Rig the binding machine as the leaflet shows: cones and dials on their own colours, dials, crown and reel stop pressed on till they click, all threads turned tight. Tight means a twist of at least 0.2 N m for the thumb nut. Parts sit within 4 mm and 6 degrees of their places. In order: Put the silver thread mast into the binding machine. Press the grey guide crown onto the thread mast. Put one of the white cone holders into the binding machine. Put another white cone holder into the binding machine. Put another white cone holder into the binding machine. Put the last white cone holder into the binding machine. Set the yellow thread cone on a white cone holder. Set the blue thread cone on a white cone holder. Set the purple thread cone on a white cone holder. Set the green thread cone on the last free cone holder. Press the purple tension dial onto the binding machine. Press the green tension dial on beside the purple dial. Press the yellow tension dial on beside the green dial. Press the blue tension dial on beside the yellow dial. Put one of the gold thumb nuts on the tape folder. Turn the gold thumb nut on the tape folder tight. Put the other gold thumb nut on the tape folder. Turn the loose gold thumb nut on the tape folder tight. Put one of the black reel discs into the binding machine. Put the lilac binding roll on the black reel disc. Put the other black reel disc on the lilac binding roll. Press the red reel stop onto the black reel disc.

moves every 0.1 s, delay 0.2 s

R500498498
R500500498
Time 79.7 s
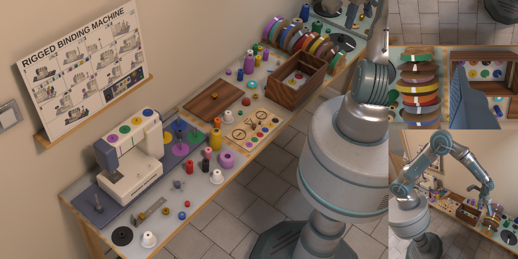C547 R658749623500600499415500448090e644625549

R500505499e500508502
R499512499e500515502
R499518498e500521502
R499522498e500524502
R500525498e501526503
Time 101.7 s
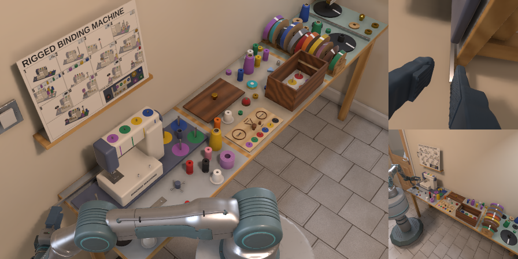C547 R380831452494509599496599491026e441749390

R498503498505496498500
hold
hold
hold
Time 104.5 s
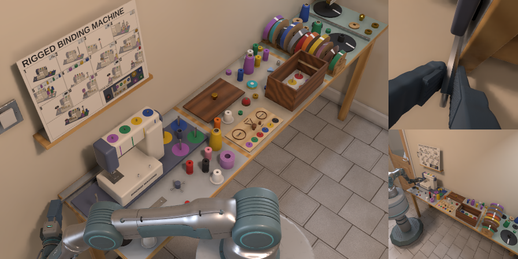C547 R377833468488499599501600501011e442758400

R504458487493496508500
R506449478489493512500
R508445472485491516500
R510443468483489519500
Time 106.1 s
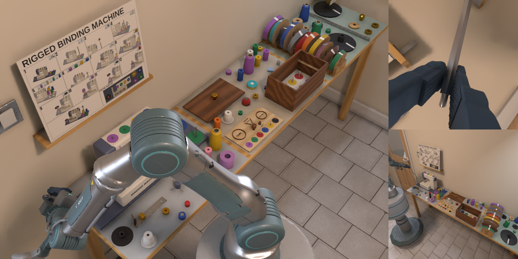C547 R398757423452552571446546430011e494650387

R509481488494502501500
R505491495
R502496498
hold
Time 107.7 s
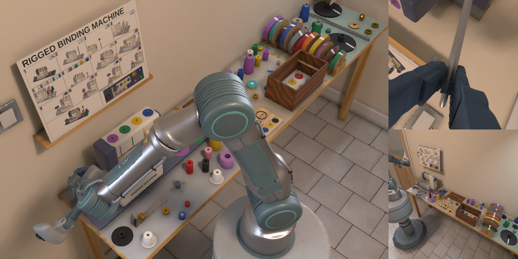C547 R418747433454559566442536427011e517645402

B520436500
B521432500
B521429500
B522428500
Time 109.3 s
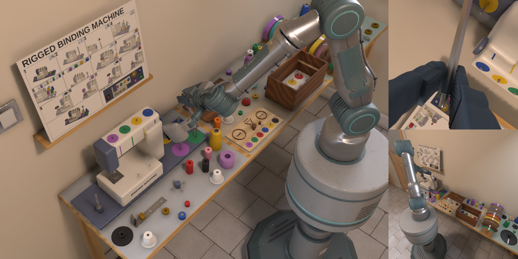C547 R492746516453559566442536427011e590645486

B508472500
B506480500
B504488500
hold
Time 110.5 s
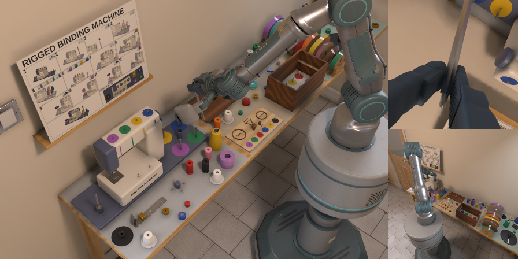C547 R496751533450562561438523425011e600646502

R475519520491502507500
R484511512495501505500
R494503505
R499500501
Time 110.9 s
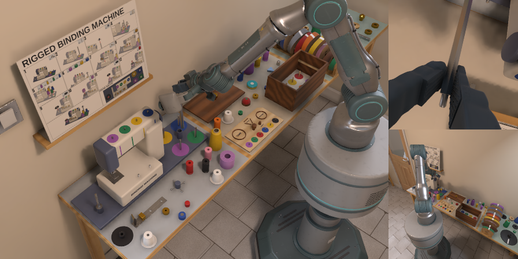C547 R483761543444564552434503425011e588652508

hold
hold
R502502500499499501500
R502507501499498501500
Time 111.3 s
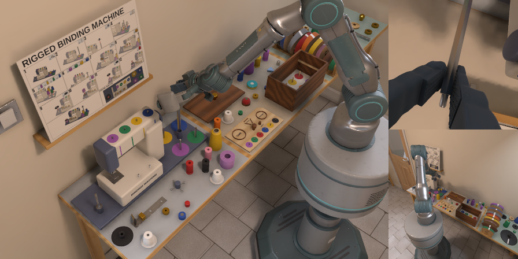C547 R482762543443564552434502425011e587653509

R503511501
R502513500
R502518499
R502522500
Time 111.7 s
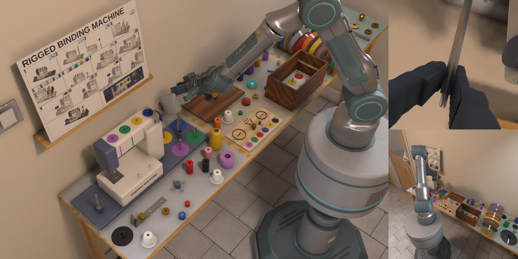C547 R483765544442564550435501424011e586654509

R502520500
R502514500
R502506499
hold
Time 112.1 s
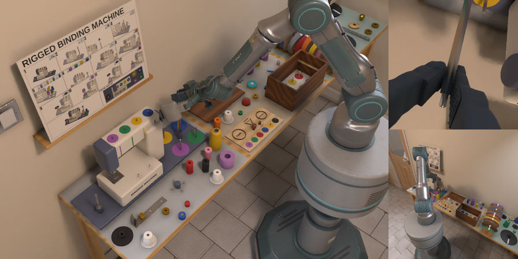C547 R483774544442564551435501424011e580657509

hold
R501499500
R501499500499500500510
hold
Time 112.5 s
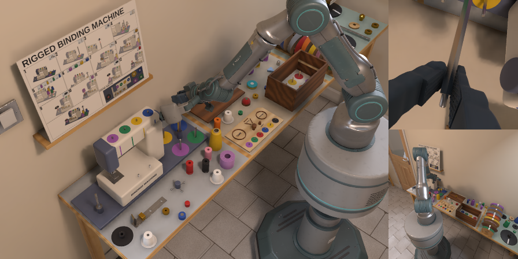C547 R483775544442564551435501424011e579658509

R501499500500500500500
hold
R502498499
R504495494
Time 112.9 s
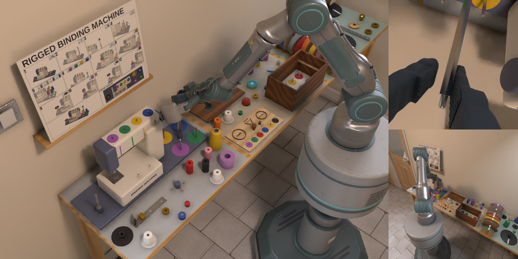C547 R483775544442564550435501424021e579658509

R507493489
R511493481499500499500
R514497475497499497503
R514506465494498493500
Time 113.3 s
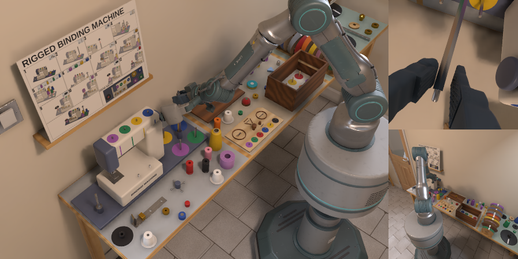C547 R484774541442564550435501424021e580657508

R511517457491497488510
R506527453489495485500
R501533453488494484500
R498534457488493484500
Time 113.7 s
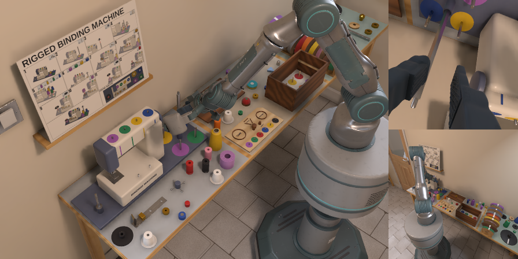C547 R489778526449575542437501422031e583656504

R497532460488493485500
R497531462488493485500
R497532462488494485500
R496536459488493484500
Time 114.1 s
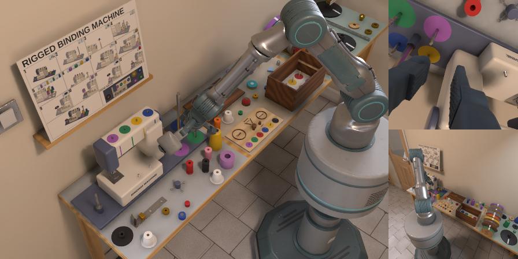C547 R488792508465590525445501417031e575662500

R496538457487493483500
R497534459487493484500
R498528465488494486500
R500519475491495490500
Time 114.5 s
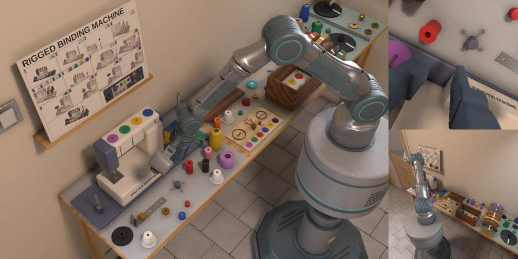C547 R485807492485599507453499412031e564674497

R500511484495497494500
R501504493
R502501498499500499500
hold
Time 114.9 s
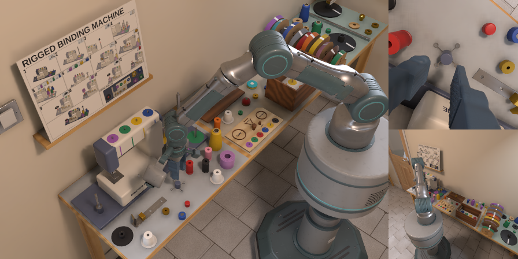C547 R485815482498600496458496410031e556685495

hold
hold
hold
hold
R501503500
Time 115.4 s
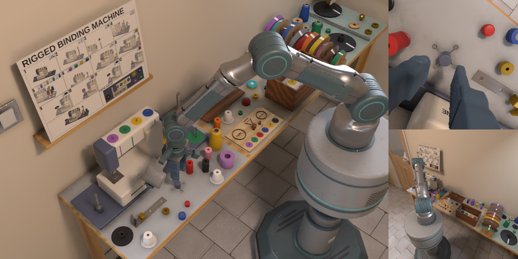C547 R485815482498600496457495410031e555685495

R501509499
R501518499
R502524498
R502526499
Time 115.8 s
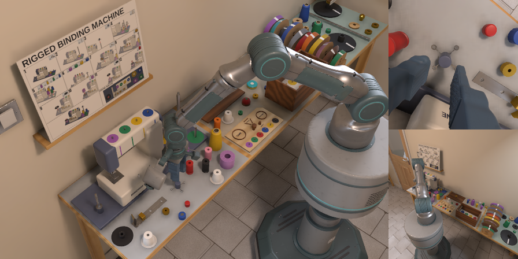C547 R485819482499600496457495410031e554688495

R501524499
R501518499
R501512499500500501500
R502506500
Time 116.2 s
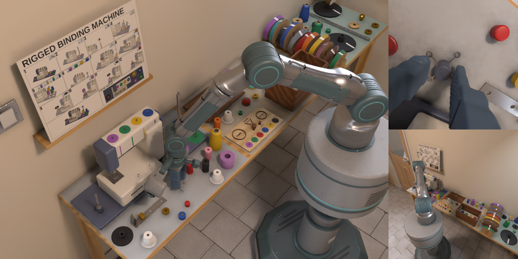C547 R485829482499600496457495410031e550695494

R502501502
hold
hold
hold
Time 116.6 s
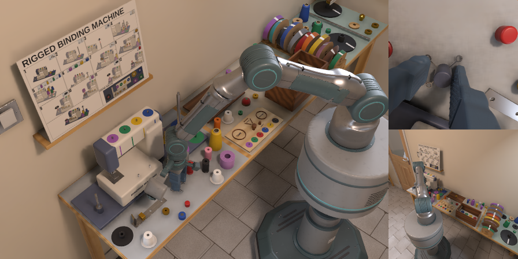C547 R485831482498600496457495410031e550696494

R501499500500500500478
hold
hold
hold
hold
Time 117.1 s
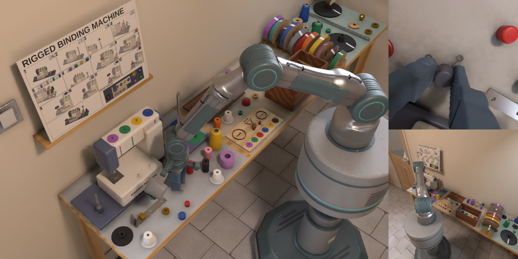C547 R485831482498600496457495410020e550696494

hold
R501491500
R501482501
R501467507500499500500
R502456515500498500500
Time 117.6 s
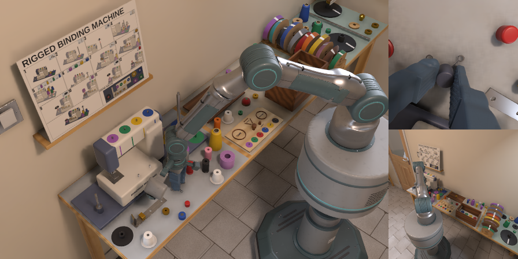C547 R485830482498600496457495410020e551694495

R502446525500497500500
R502443531500496499500
R502443535501495499500
R501443536501495499500
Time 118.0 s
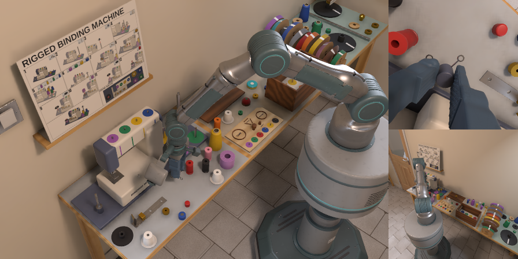C547 R485814488498600495460495409020e556684499

R502444537501495499500
R502444538501495499500
R501444539501495500500
R501445539501495500500
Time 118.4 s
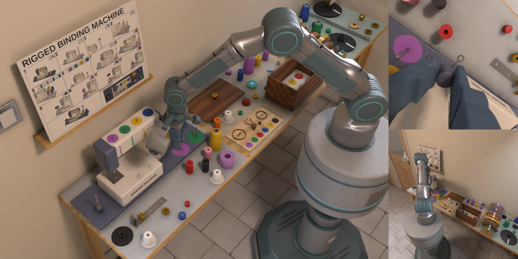C547 R485789505499600496467496406020e567669509

R502448542502495499500
R502452544502495499500
R501464546500495500500
R501478545499495500500
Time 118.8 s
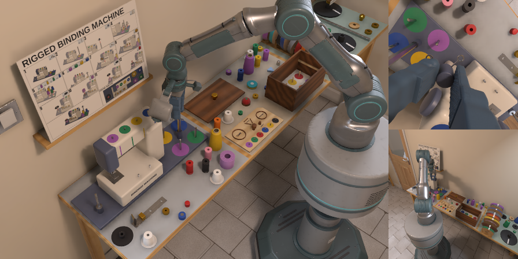C547 R485769519499600497473497404020e572664514

R501491536499497500500
R502498523499498500500
R502500510
hold
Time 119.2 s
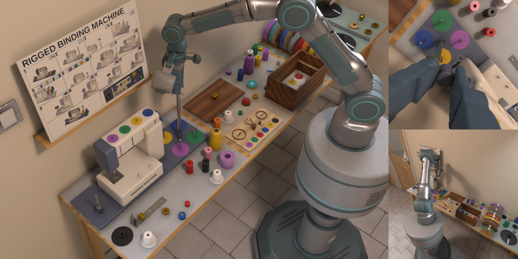C547 R485759537500600495480495402020e574663522

hold
R501499499
R501500500
R502504500501501500500
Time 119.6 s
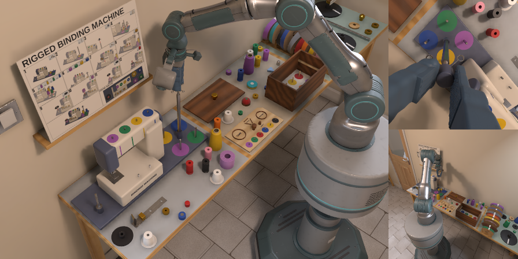C547 R486759540499600495481495402020e574664523

R503509500501502500500
R503513499
R502515499
R501514500
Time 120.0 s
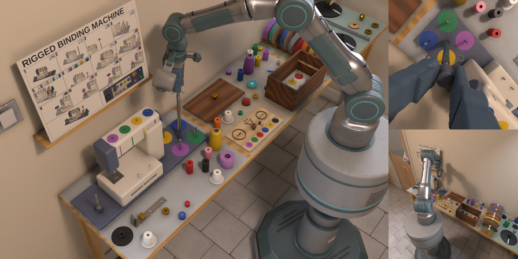C547 R486762540500600496479496402020e574664523

R502511500
R502507500
R502506500
R501504500
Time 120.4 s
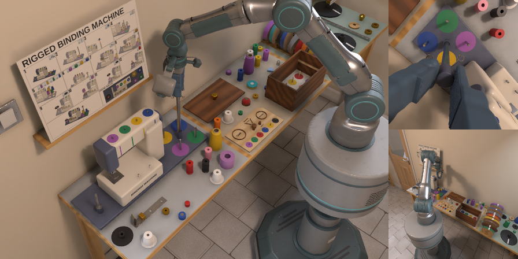C547 R486767540499600496479496402020e572665523

R502502500
R502500500
R503498500
hold
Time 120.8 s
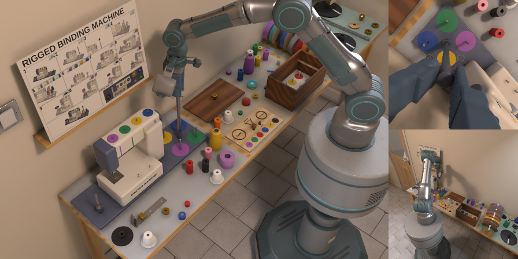C547 R486767540499600496479496402020e572666523

hold
hold
R501498500501500499512
hold
hold
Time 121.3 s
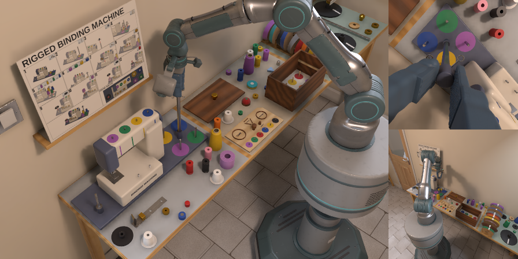C547 R486767540499600495479495402020e573665523

R502498499
R502497499
R503492498
R504486497499500501500
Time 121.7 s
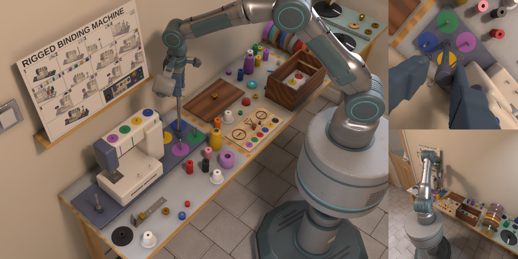C547 R486766540500600496479496402032e572666523

R512481498499498503500
R522482502498496505503
R534493509498494507500
R542508515497492509510
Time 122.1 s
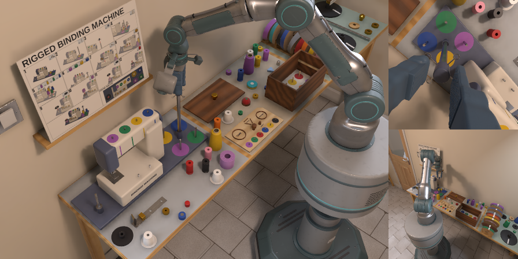C547 R489761539498600495481495402032e579660523

R545526521497491510500
R544536524498490510500
R542542525498490510500
R540543524499490510500
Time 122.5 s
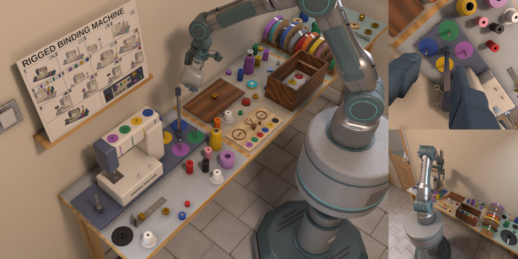C547 R503765545487599491492490401042e590653525

R538541524499491510500
R536539522499492509500
R533536521499492509500
R531535519499492508500
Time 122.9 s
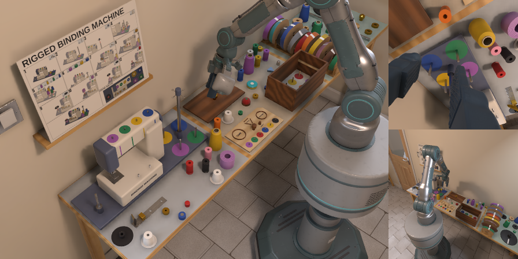C547 R519783555474595485507487401042e594652533

R531534519499492508500
R532535519499492508500
R531534520499493509500
R529532518499493508500
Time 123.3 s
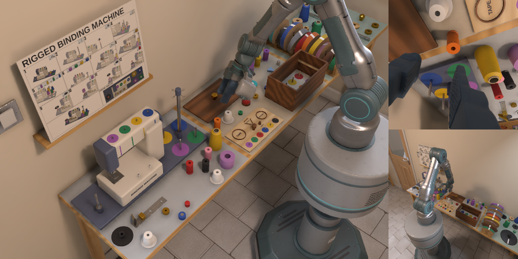C547 R532798563465591480520486403042e593657545

R522523513500495506500
R514515508500496503500
R507506503
hold
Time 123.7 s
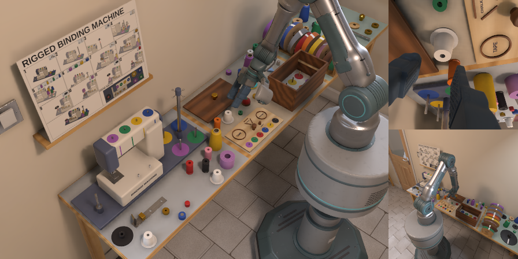C547 R543811570457586474530487406042e594666561

R501499499501500500500
hold
hold
R497506497
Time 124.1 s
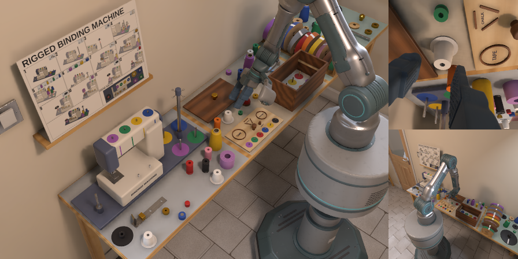C547 R545813571456586474532487406042e594668563

R493514494
R488522491
R486525491
R488524492
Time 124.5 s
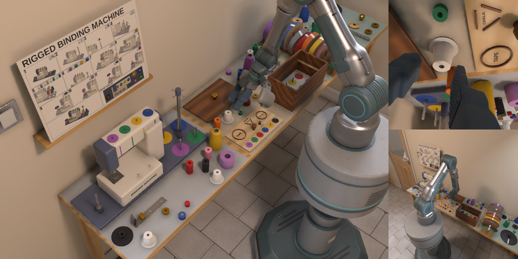C547 R543816570456586474532488406042e592670564

R491518494500501501496
R495510497
R498504500
hold
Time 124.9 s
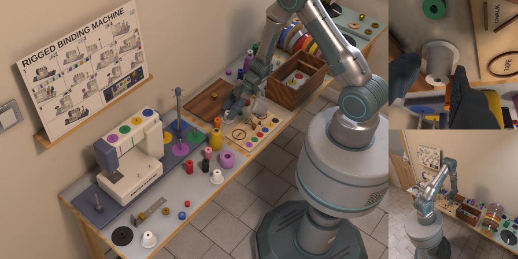C547 R538826567456586474531487406042e584678566

hold
hold
R501498500500500500487
hold
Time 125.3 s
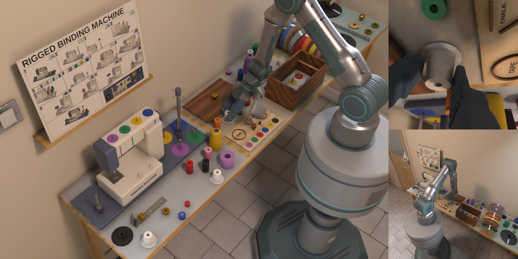C547 R537827567456586474531488406038e583679567

hold
hold
R501499499500500500492
hold
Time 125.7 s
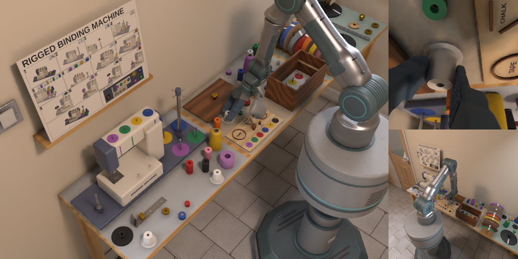C547 R537827567456586474531488406031e583679567

hold
R501493500
R499485500501499500500
R490474502501496500500
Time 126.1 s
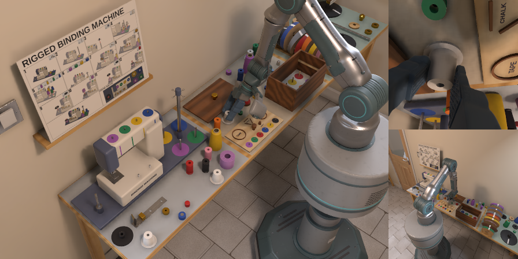C547 R537827567456586474531487406031e583679567

R479467503501493500500
R466466504501490501500
R455468501502487501500
R448472495501484501500
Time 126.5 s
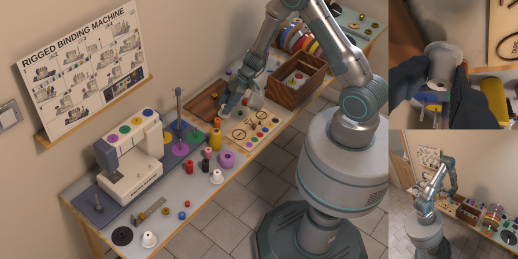C547 R529815569458586471539489409031e585672560

R445475487500482501500
R445479482499482501500
R445481480499481502500
R445485478499481502500
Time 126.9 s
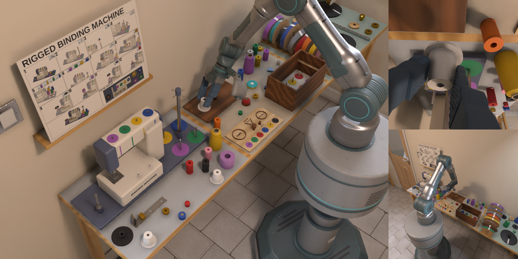C547 R510806566465586464558490419031e580673555

R446489475500481502500
R449494469500480502500
R455498464500480502500
R468503462500482500500
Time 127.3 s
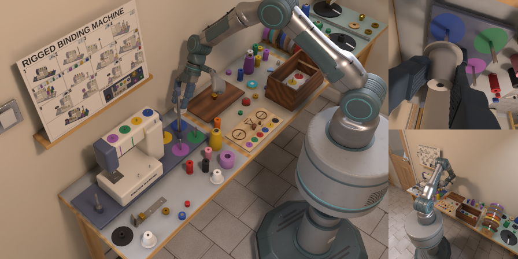C547 R487801556476586455578490438031e568682550

R481506464499485499500
R492506473499489499500
R497504483499493499500
R500500492
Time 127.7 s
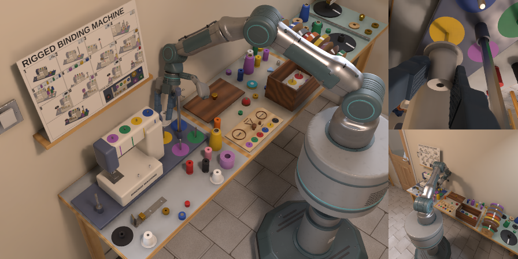C547 R474803541490586450591488461031e555696543

R501499497
hold
hold
R501504500
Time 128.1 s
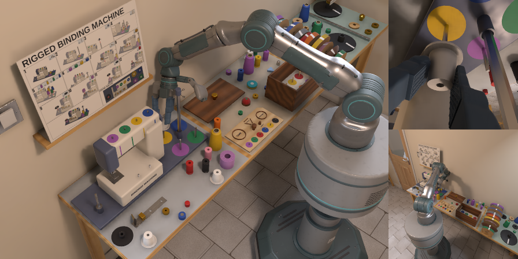C547 R474804539492586449592487464031e555697542

R501510500
R501516500
R501518500
R502525500
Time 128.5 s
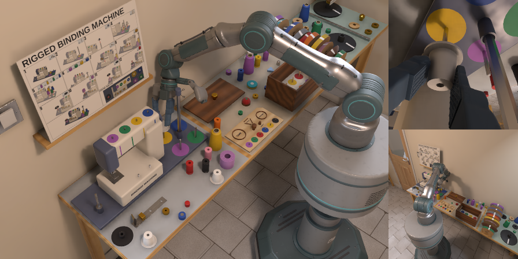C547 R473808539492585449592487464031e553700542

R501530500
R501528500
R501520500
R502509499
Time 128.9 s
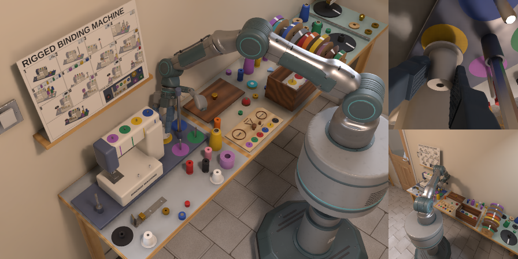C547 R473818539492585449592487464031e551706543

hold
hold
R501499500
R501499500500500500511
